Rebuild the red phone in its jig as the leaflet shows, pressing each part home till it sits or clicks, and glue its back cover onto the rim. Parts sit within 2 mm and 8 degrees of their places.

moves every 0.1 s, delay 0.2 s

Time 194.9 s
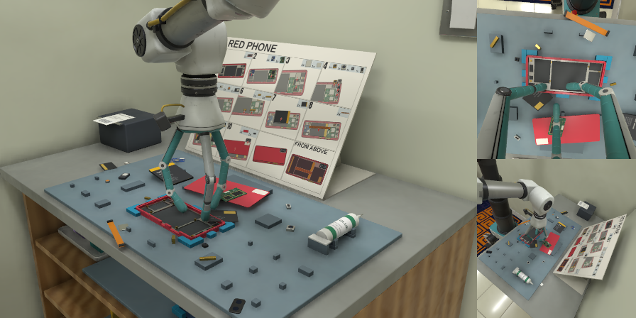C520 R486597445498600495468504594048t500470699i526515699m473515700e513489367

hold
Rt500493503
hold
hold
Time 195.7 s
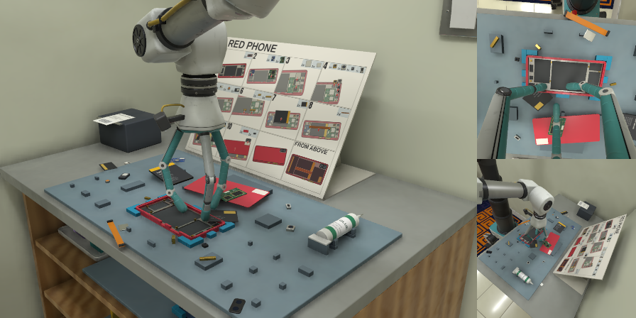C520 R486597445498600495468504594048t500470699i526515699m473515700e513489367

hold
hold
hold
Rt500492503
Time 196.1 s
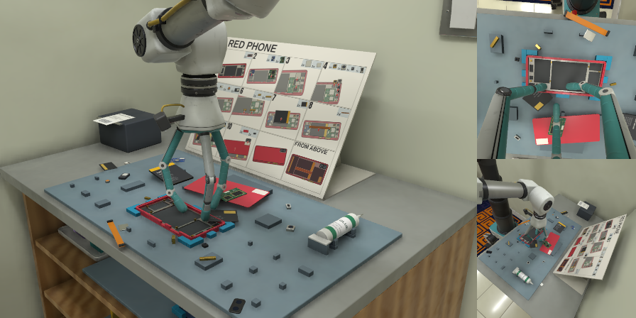C520 R486597445498600495468504594048t500470699i526515699m473515700e513489367

hold
hold
hold
hold
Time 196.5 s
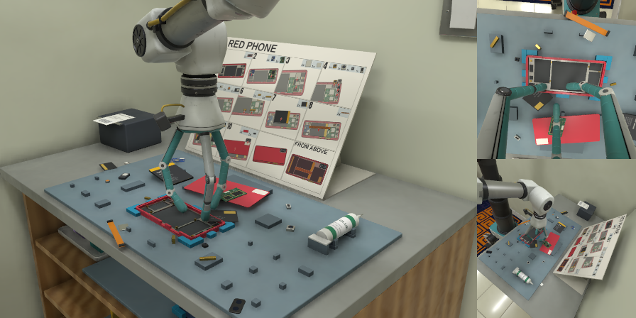C520 R486597445498600495468504594048t500470699i526515699m473515700e513489367

hold
hold
hold
hold
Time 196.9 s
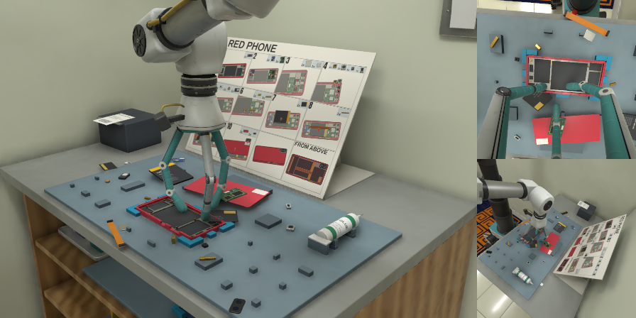C520 R486597445498600495468504594048t500470699i526515699m473515700e513489367

hold
hold
hold
hold
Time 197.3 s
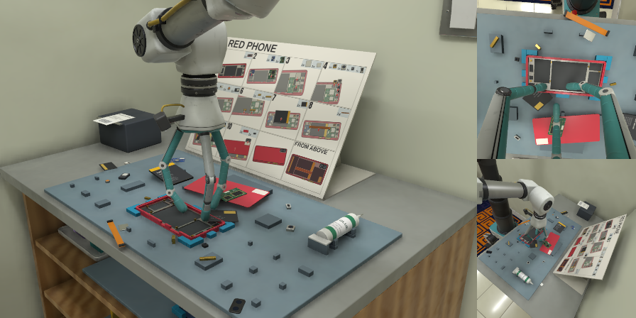C520 R486597445498600495468504594048t500470699i526515699m473515700e513489367

hold
hold
hold
hold
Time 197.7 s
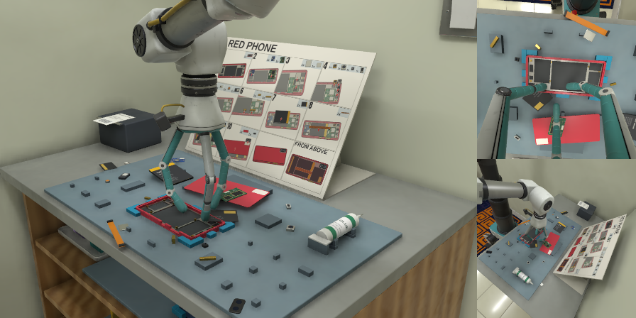C520 R486597445498600495468504594048t500470699i526515699m473515700e513489367

hold
hold
hold
hold
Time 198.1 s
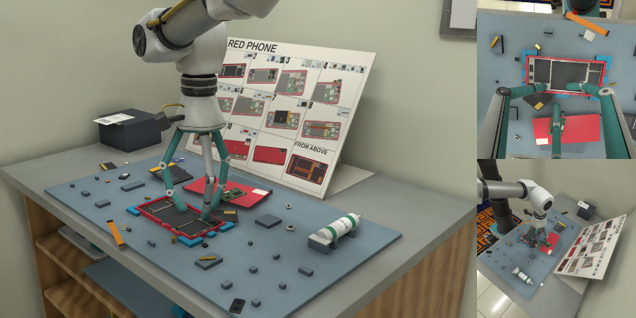C520 R486597445498600495468504594048t500470699i526515699m473515700e513489367

hold
hold
Rt500493503
hold
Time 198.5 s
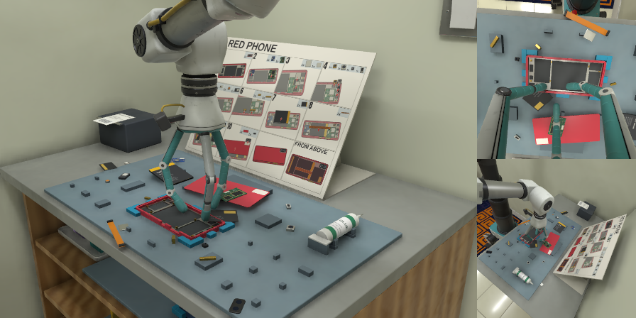C520 R486597445498600495468504594048t500470699i526515699m473515700e513489367

hold
hold
hold
hold
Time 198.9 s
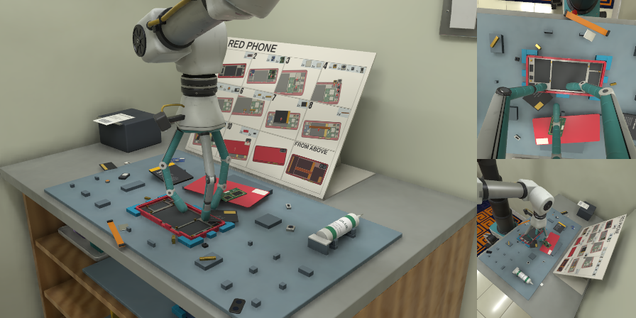C520 R486597445498600495468504594048t500470699i526515699m473515700e513489367

hold
hold
hold
hold
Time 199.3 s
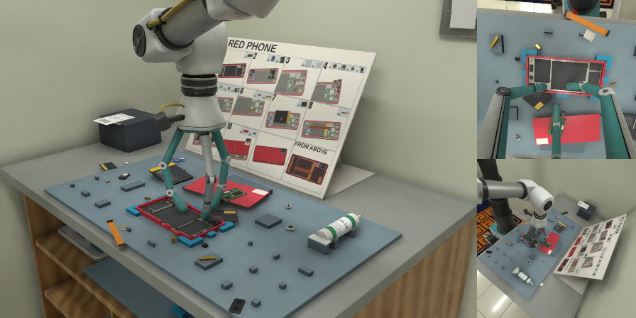C520 R486597445498600495468504594048t500470699i526515699m473515700e513489367

hold
hold
hold
hold
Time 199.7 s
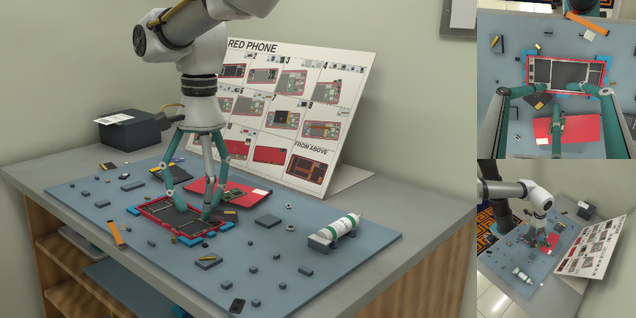C520 R486597445498600495468504594048t500470699i526515699m473515700e513489367

hold
hold
hold
hold
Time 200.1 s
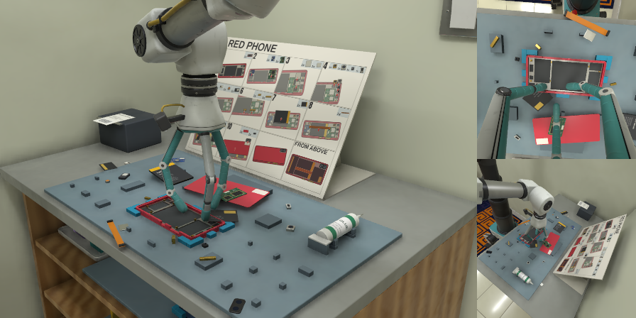C520 R486597445498600495468504594048t500470699i526515699m473515700e513489367

hold
hold
Rt500492503
hold
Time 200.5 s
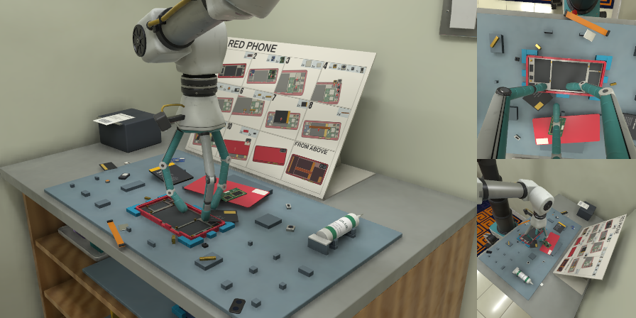C520 R486597445498600495468504594048t500470699i526515699m473515700e513489367

hold
hold
hold
hold
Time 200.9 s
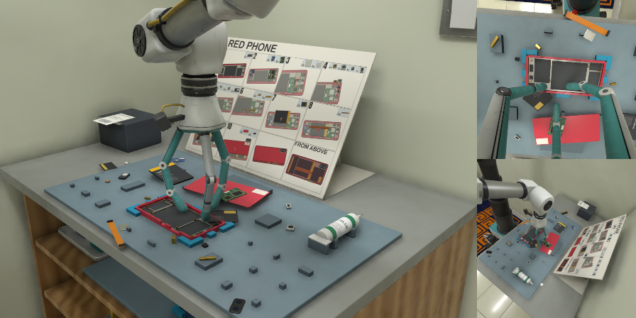C520 R486597445498600495468504594048t500470699i526515699m473515700e513489367

hold
hold
hold
hold
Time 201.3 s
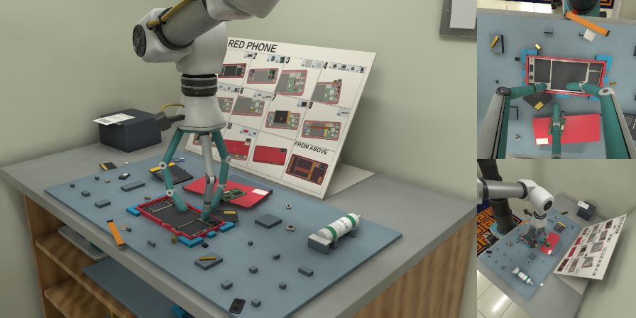C520 R486597445498600495468504594048t500470699i526515699m473515700e513489367

hold
hold
hold
hold
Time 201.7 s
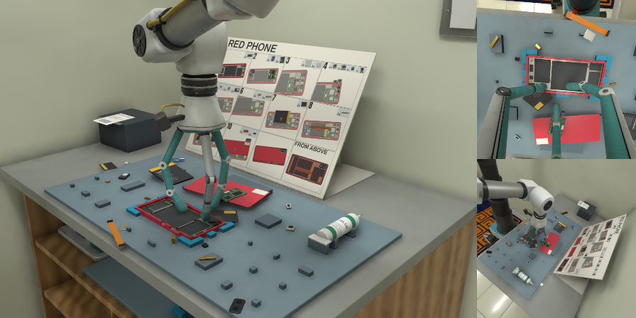C520 R486597445498600495467504594048t500470699i526515699m473515700e513489367

Rt500493503
hold
hold
hold
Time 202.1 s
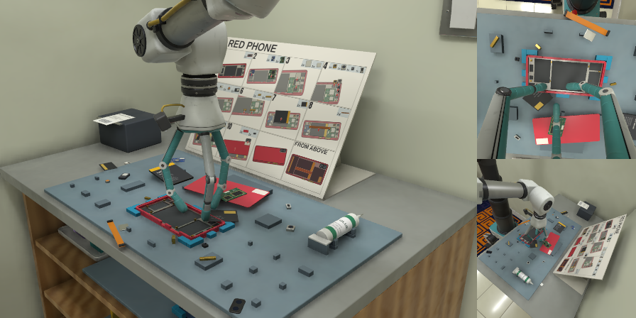C520 R486597445498600495467504594048t500470699i526515699m473515700e513489367

hold
hold
hold
hold
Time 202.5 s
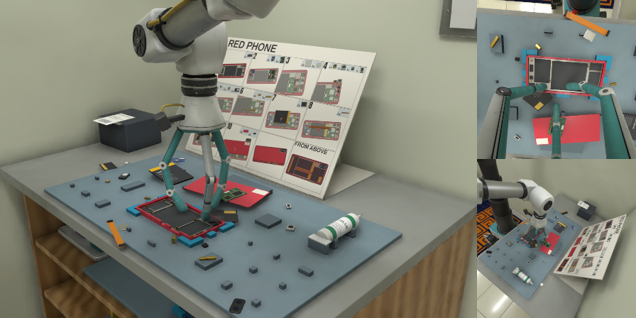C520 R486597445498600495467504594048t500470699i526515699m473515700e513489367

hold
hold
hold
hold
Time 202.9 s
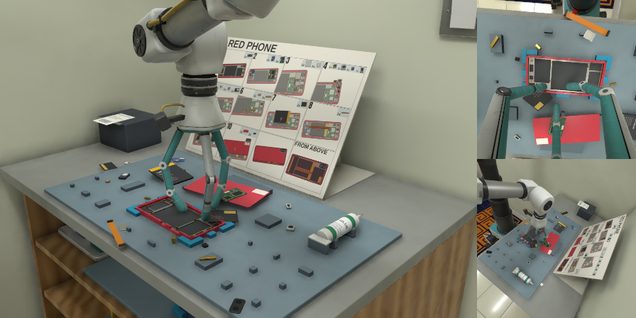C520 R486597445498600495467504594048t500470699i526515699m473515700e513489367

hold
hold
hold
hold
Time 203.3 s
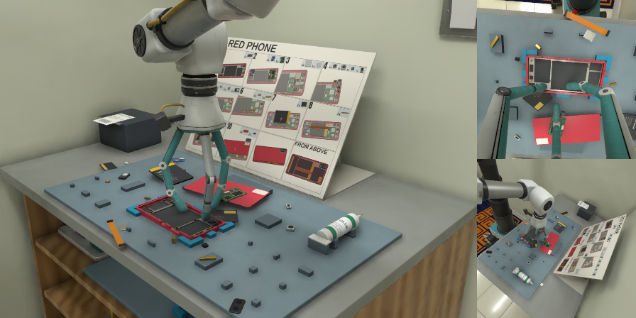C520 R486597445498600495467504594048t500470699i526515699m473515700e513489367

hold
Rt500492503
hold
hold
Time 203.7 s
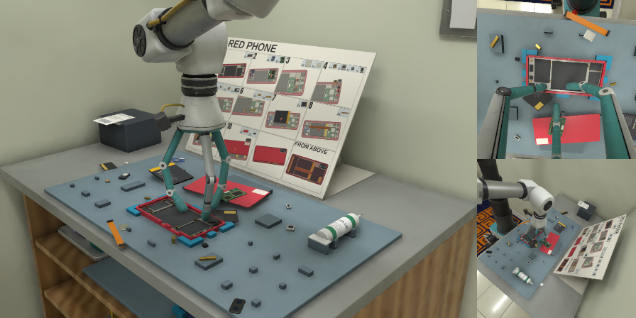C520 R486597445498600495467504594048t500470699i526515699m473515700e513489367

hold
hold
hold
hold
